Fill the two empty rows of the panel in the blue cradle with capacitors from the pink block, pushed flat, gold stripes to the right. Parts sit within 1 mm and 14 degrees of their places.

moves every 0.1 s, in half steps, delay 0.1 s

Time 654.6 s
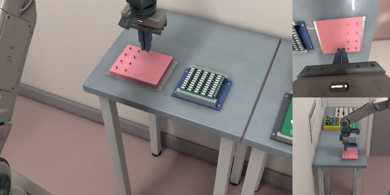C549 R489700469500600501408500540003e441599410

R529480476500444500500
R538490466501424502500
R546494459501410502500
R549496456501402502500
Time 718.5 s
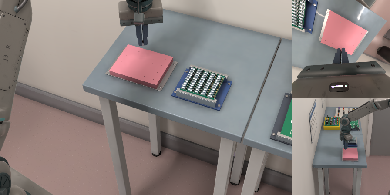C549 R488697469499600501401500483003e441597408

R572498464502398499500
R572498464500398500500
R572500464500398500500
R571502467500398500500
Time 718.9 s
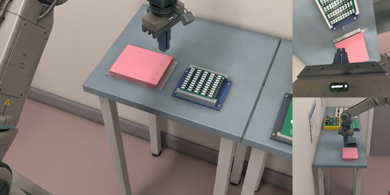C549 R501696463500600501429501429003e453597402

R573500466502398499500
R573500466500398500500
R572500464500398500500
R570502465500398500500
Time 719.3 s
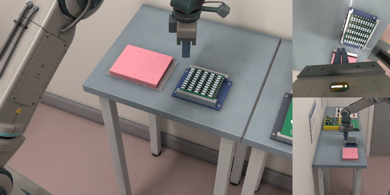C549 R516696456500600501492501400003e465599396

R571502467502398499500
R571502467502400499500
R563504470499410498500
R552506474499426498500
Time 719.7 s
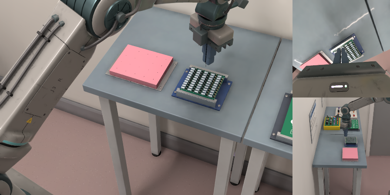C549 R532696448500600501565500424003e476604389

R535512485500448500500
R524516491500466500500
R511522496
R502522499500494500500
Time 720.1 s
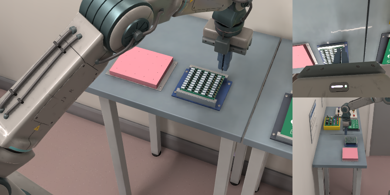C549 R540698444500600500589500455003e482608386

R497516499
R499510498
hold
R500502500
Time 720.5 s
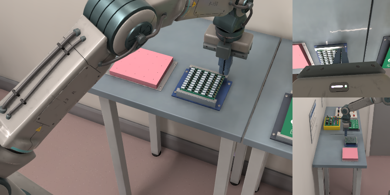C549 R540702444501600500591500458003e483610386

hold
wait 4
R500504500
R500508500
R500512500
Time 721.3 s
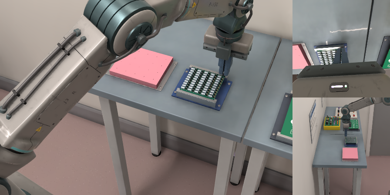C549 R540703444501600500591500458003e483610386

R500510500
R500506500
R500502500
hold
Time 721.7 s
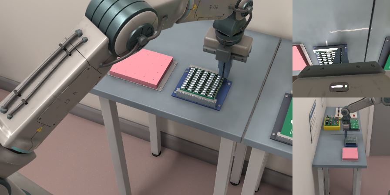C549 R540704444500600500591500458003e484611387

hold
R500500500500500500510
R500500500500500500507
hold
hold
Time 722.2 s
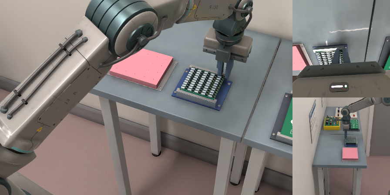C549 R540705444500600500591500458009e484611387

R500496500
R500492500
R492490497
R478494487
R475500484
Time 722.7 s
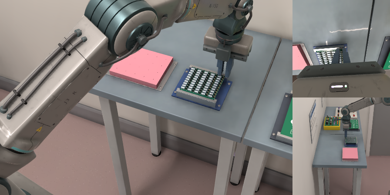C549 R540703444500600500591500458009e483610386

R485508489
R497512497
R500510500
R500502500
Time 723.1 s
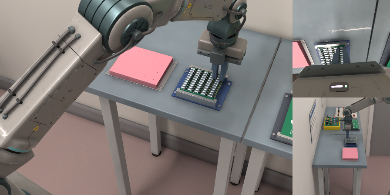C549 R537704442501600500591500458009e482607385

R500494500
R494492489e499488485
R487492473
R485500467
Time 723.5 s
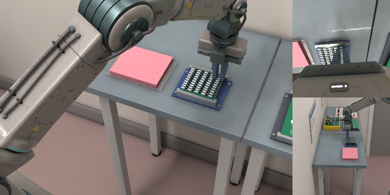C549 R536703441500600500591500458009e482606384

R490510480
R496512495
hold
R500502500
